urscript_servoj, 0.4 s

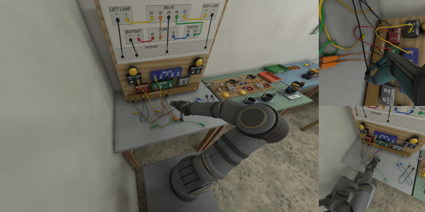R joints 87 37 73 132 29 -17 -121, 495 -118 83, 43 -50 -75, 76 65 1, 2, tips 13 28 104, 13 47 105, 6 37 54. Torso joints 519. Base. Head -15 48. Camera 15 138 669, 65 -17 -74, -26 -97 0
servoj([1.5208, 0.6407, 1.2688, 2.3032, 0.5048, -0.2912, -2.1107])
rq_move(250)
set_thumb([0.013, 0.028, 0.104])
set_index([0.013, 0.047, 0.105])
set_middle([0.006, 0.037, 0.054])
set_torso([0.519])
set_base([0.000, 0.000, 0.0000])
set_head([-0.2601, 0.8390])

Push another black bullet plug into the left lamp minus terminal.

servoj([1.8463, 0.4721, 1.5411, 2.2540, 0.4659, 0.3114, -2.1054])
rq_move(255)
set_thumb([0.014, 0.039, 0.100])
set_index([0.016, 0.037, 0.101])
set_middle([0.006, 0.038, 0.053])
set_head([-0.2591, 0.8386])
